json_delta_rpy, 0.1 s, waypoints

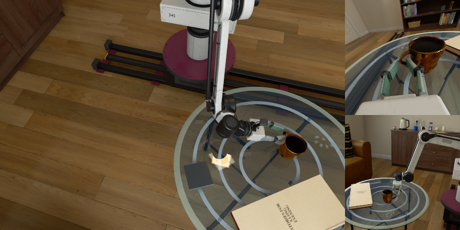R 576 484 52, -29 92 -28, 95 30 -1, 24. Base. Camera 1132 196 954, -49 -17 -86, -29 96 -3

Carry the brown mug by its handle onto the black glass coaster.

{"arm": {"position": {"x": -2.2, "y": 4.7, "z": 2.1}, "rotation": {"roll": -0.1, "pitch": -0.9, "yaw": -0.1}}}
